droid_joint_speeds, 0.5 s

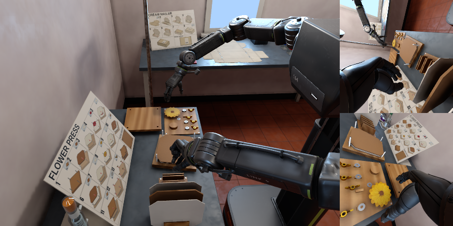R joints 66 67 -90 86 103 -34 -34, 534 -344 108, 0 0 -100, 77 64 0, 81, tips 12 -11 103, 20 89 104, 5 90 105, -8 34 55, -18 33 50. L joints 98 55 -117 99 119 -28 -88, 561 184 212, 55 -3 -84, 14 99 5, 11, tips 13 -28 104, 20 -51 105, 5 -51 105, -8 -34 55, -18 -33 50. Torso joints 762. Base. Camera 596 610 736, -3 -79 -61, -100 4 0

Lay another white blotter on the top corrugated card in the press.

[-0.01, 0.00, 0.00, -0.01, 0.00, 0.01, 0.00, 0.00, 0.000, 0.000, 0.000, 0.000, 0.000, 0.000, 0.000, 0.000, 0.000, 0.000, 0.000, 0.000, 0.000, 0.000, 0.000, 0.00, 0.04, -0.04, -0.03, 0.07, 0.04, 0.04, 0.86, 0.000, 0.000, 0.000, 0.000, 0.000, 0.000, 0.000, 0.000, 0.000, 0.000, 0.000, 0.000, 0.000, 0.000, 0.000, 0.003, 0.000, 0.000, 0.000]
